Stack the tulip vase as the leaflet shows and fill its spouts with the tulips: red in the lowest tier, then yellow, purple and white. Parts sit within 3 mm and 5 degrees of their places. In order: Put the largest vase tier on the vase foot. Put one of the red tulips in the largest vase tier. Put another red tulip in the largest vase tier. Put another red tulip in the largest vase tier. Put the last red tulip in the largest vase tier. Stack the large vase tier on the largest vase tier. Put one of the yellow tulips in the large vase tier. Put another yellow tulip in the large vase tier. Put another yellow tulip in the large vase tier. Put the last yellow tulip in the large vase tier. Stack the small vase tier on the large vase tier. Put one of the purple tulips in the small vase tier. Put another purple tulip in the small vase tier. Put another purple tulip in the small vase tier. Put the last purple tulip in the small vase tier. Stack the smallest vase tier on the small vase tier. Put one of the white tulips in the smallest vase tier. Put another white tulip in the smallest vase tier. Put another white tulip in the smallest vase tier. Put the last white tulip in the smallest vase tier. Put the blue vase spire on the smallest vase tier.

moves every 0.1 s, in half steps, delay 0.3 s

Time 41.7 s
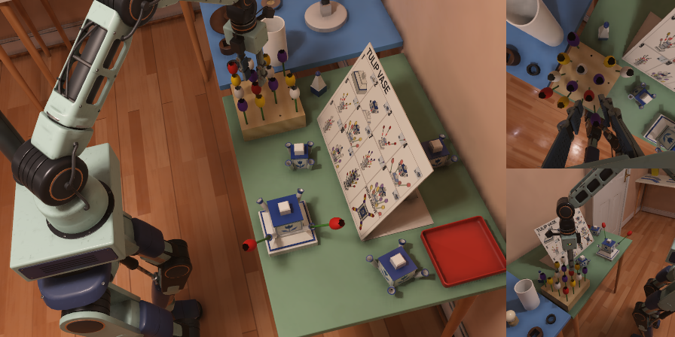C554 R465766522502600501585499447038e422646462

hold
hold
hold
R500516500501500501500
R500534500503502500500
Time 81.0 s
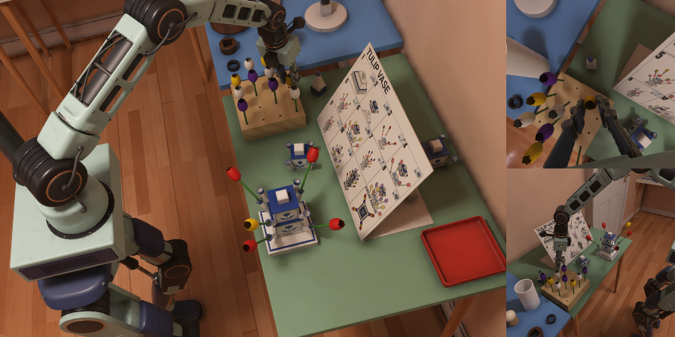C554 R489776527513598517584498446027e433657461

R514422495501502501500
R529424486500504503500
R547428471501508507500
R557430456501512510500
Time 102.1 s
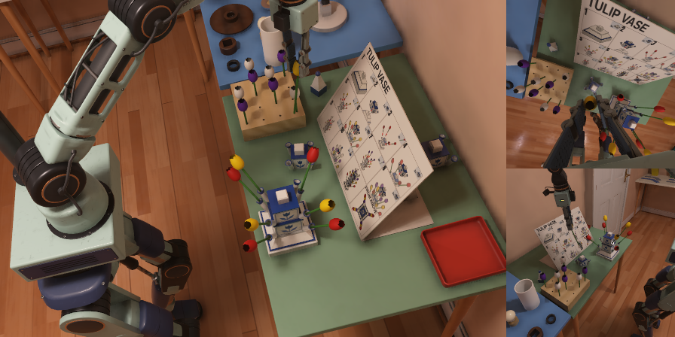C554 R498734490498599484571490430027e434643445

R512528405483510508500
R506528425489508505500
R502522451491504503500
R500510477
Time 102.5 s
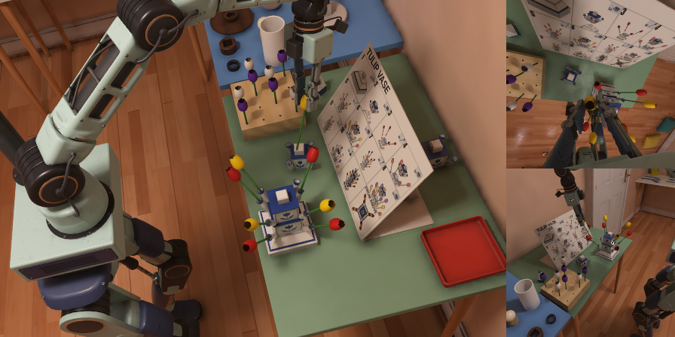C554 R501739466489595471565484425027e439645441

R500504494
hold
R500500500
hold
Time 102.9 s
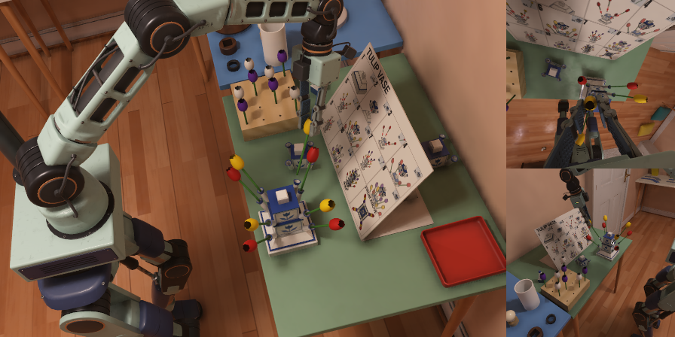C554 R501743457487593467563482425027e440646440

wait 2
R497508494500500497500
R495518486501498496500
R490526481
R489532480501500499500
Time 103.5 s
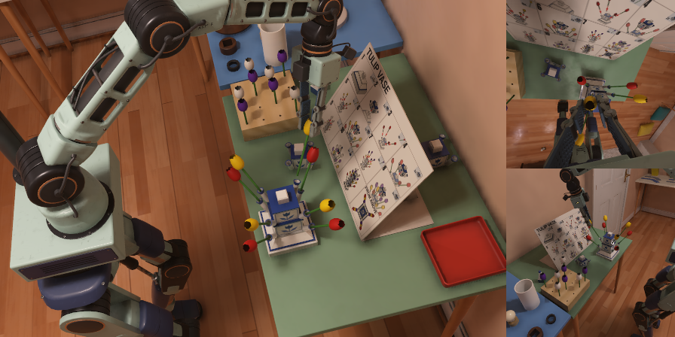C554 R501745457488594467563481425027e439645440

R489536483
R490534484
R493524490
R496512496
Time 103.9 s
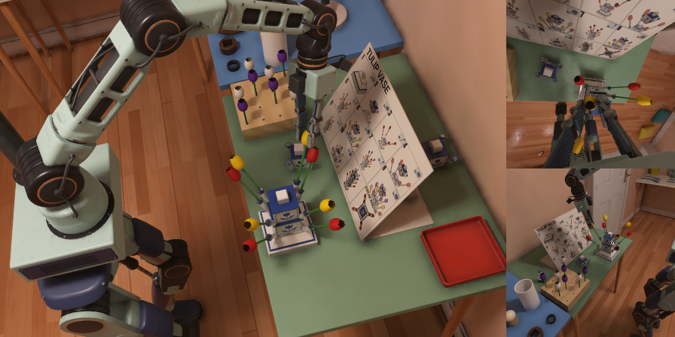C554 R499752453489594468563481425027e439643438

R499502499
hold
hold
R500500500500500500516
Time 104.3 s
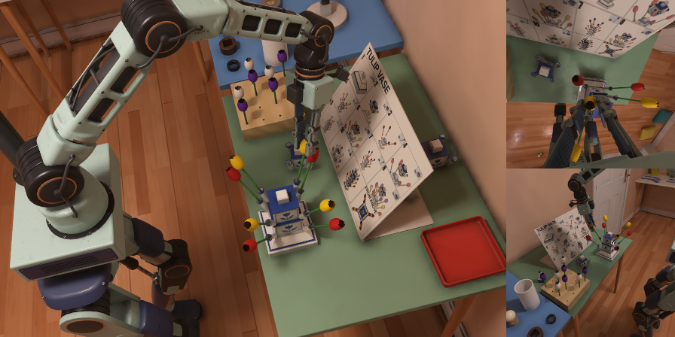C554 R498754452489594468563481425027e439644438

hold
hold
hold
hold
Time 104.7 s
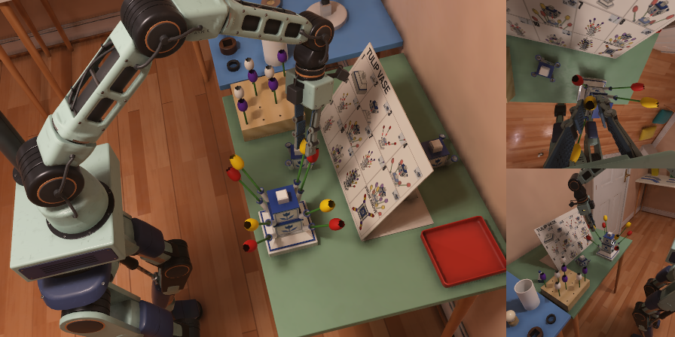C554 R498754451489594468563481425039e439643438

hold
R500492503
R503478509
R504454513
R505428517
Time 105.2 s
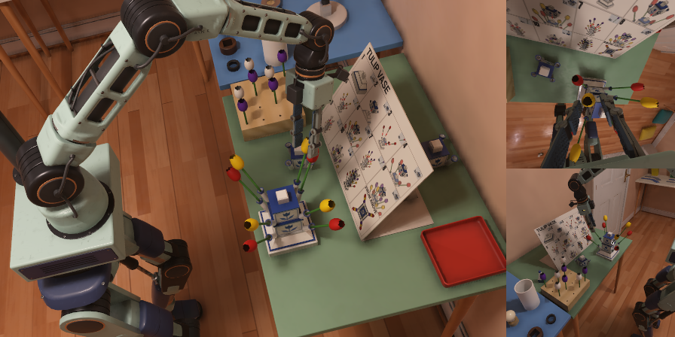C554 R498753452489594468563481425043e439643438

R504426516
R504442510
R501468501
hold
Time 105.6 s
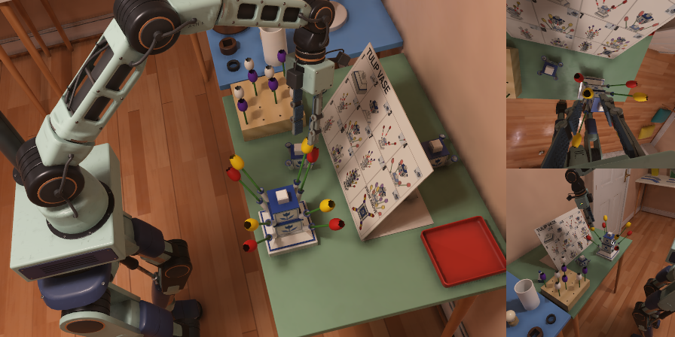C554 R499740455490594468563481425043e436640438

R500496500
hold
hold
B502501500
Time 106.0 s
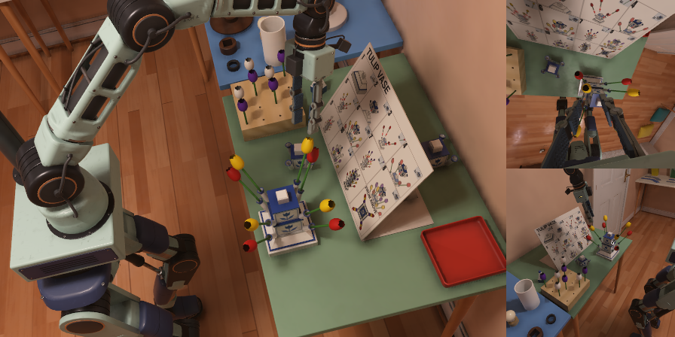C554 R499736455489594468563481425043e435639437

B506505500
B512511500
R501502501 B519518500
B525523500
B530527501
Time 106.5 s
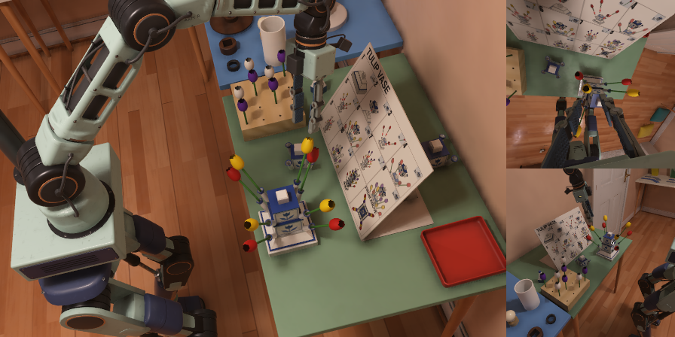C554 R501736458489594468563481425043e437639440

B534531501
B537533500
B539535500
B540535501
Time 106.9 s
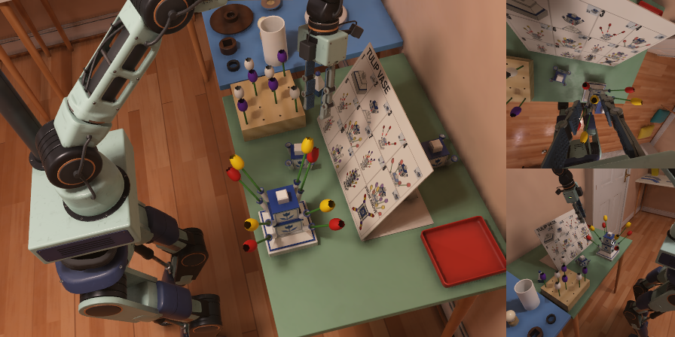C554 R511736472489594468563481425043e447639454

B540535501
B537534500
B534531500
B531528500
